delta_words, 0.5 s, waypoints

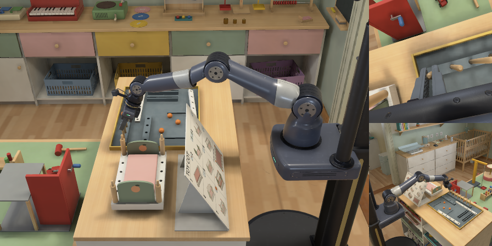R -296 1098 1526, -42 91 1, 2 0 100, 9. Base. Camera 1196, -1 58 81, 100 2 0

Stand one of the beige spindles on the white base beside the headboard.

R right 1 up 98 near 17 tipaway 0 close 9 B500500500
